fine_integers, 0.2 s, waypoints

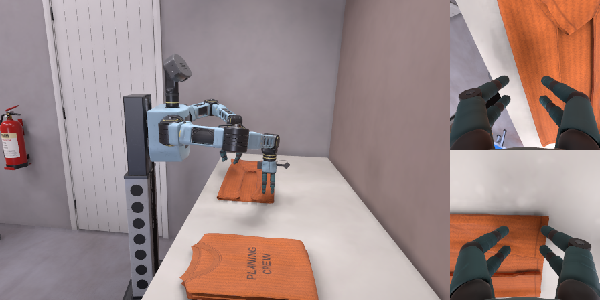R 494 -132 56, 0 0 -100, -19 -98 0, 49, tips 18 -33 131, 19 32 131, -19 33 131, -19 -33 131. L 345 182 100, -9 2 -100, 89 -45 -9, 49, tips 18 33 131, 19 -32 131, -19 -33 131, -19 33 131. Base. Camera 213 -1352 544, 6 97 -24, 100 -6 1
49407,-13188,5611,31230,-2986,-42,4885,1839,-3265,13082,1857,3240,13094,-1857,3252,13109,-1857,-3262,13081,34483,18193,9954,-26242,-16117,996,4913,1841,3289,13097,1857,-3244,13094,-1857,-3264,13101,-1857,3267,13102,0,0,0

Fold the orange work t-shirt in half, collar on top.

49327,-13178,5315,31229,-2989,-37,4919,1839,-3286,13084,1857,3277,13098,-1857,3290,13113,-1857,-3300,13085,33179,9455,9962,-29448,-10795,60,4948,1841,3218,13100,1857,-3199,13100,-1857,-3345,13104,-1857,3190,13109,15,7,1
